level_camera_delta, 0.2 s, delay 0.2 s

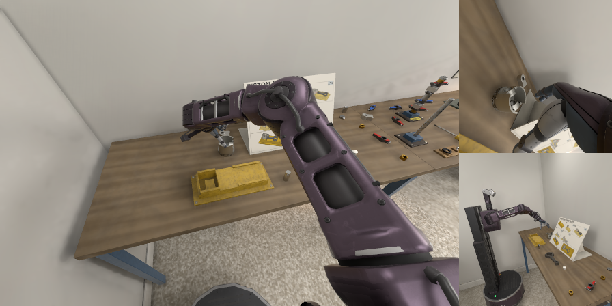R -22 429 498, 53 85 4, -10 2 100, 81, tips 13 -11 103, 20 89 104, 5 90 105, -9 33 56, -18 33 50. Base. Camera 565, 0 72 69, 100 0 0

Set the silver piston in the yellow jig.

R500500500500500500500t500500500m500500500r500500500l501500500 B519547477
